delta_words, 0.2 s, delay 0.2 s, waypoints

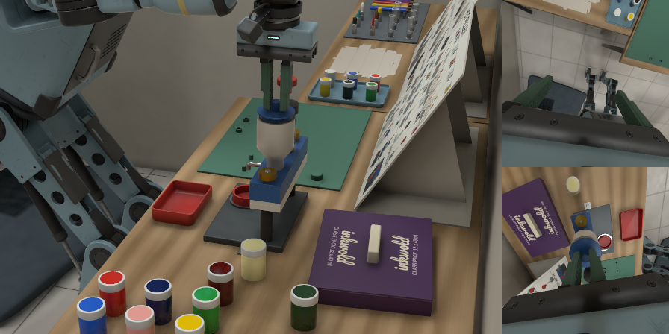R 41 473 1171, 0 100 0, -96 0 28, 14. L 19 346 1951, 0 100 0, -26 0 -96, 110. Camera 703, 0 45 89, 100 -1 0

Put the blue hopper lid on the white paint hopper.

R down 9 open 10 L down 1
